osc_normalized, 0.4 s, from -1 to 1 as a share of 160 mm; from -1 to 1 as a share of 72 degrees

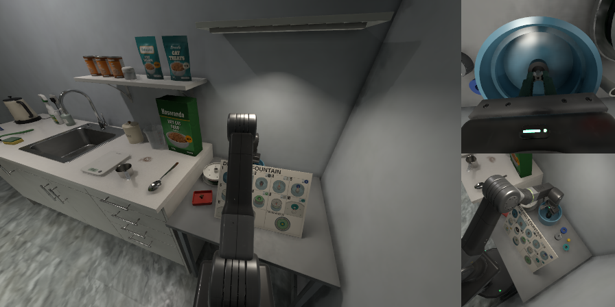R 712 -87 60, 1 0 -100, 28 96 0, 19. Base. Camera -79 4 720, 82 4 -57, 5 -100 0

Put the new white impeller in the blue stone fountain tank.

[0.000, 0.001, -0.105, 0.000, 0.000, 0.000, 0.35, 0.000, 0.000, 0.000]
